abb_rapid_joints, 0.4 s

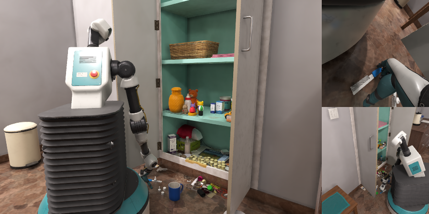R joints 28 10 36 64 -31 -110, 301 -262 23, -5 -20 -98, 57 80 -20, 71, tips 15 -12 123, 15 106 124, 6 43 75, -10 40 66, -22 39 60. Torso joints 15. Camera -1030 -253 860, 98 -10 -19, -11 -99 -2
MoveAbsJ [28.4,9.7,36.0,64.3,-30.8,-110.4], vmax, fine, tool0;
g_MoveTo 71.4;
Set_thumb [15.1,-11.9,123.1];
Set_index [15.2,105.7,123.7];
Set_middle [6.0,43.3,74.6];
Set_ring [-9.7,39.9,66.5];
Set_little [-21.6,39.1,60.2];
Set_torso [14.6];

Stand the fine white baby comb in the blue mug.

MoveAbsJ [23.3,10.0,41.9,55.7,-20.0,-90.3], vmax, fine, tool0;
g_MoveTo 71.5;
Set_index [15.1,105.6,123.9];
Set_middle [6.2,43.2,74.6];
Set_ring [-9.7,39.9,66.6];
Set_little [-21.4,39.1,60.2];
